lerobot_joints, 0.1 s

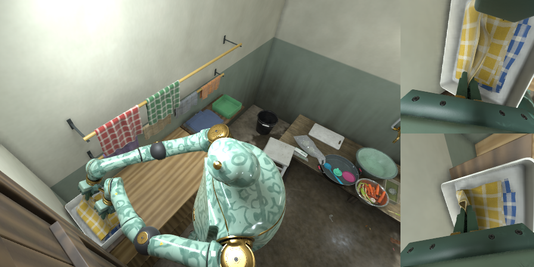R joints 63 8 -46 45 71 -77 -90, 667 -114 1240, 41 28 -87, -61 -63 -49, 3. L joints 75 -11 -88 46 79 -102 48, 567 -21 1237, 39 27 -88, -61 -64 -47, 3. Torso joints 660. Base. Camera 171 351 2275, -6 -64 -76, -100 5 4
{"right_j1.pos": 63.0, "right_j2.pos": 8.4, "right_j3.pos": -45.7, "right_j4.pos": 44.6, "right_j5.pos": 71.0, "right_j6.pos": -77.4, "right_j7.pos": -90.3, "right_grip.pos": 2, "left_j1.pos": 74.6, "left_j2.pos": -11.4, "left_j3.pos": -88.2, "left_j4.pos": 46.2, "left_j5.pos": 79.0, "left_j6.pos": -102.4, "left_j7.pos": 47.7, "left_grip.pos": 2, "t1.pos": 660.4, "forward.pos": 0.0, "left.pos": 0.0, "turn_left.pos": 0.0}

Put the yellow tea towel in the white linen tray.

{"right_j1.pos": 62.4, "right_j2.pos": 8.6, "right_j3.pos": -46.4, "right_j4.pos": 43.4, "right_j5.pos": 70.8, "right_j6.pos": -79.1, "right_j7.pos": -90.3, "right_grip.pos": 0, "left_j1.pos": 72.9, "left_j2.pos": -12.8, "left_j3.pos": -87.3, "left_j4.pos": 43.5, "left_j5.pos": 79.1, "left_j6.pos": -99.6, "left_j7.pos": 45.7, "left_grip.pos": 0, "t1.pos": 660.4, "forward.pos": 0.2, "left.pos": 0.0, "turn_left.pos": 0.0}
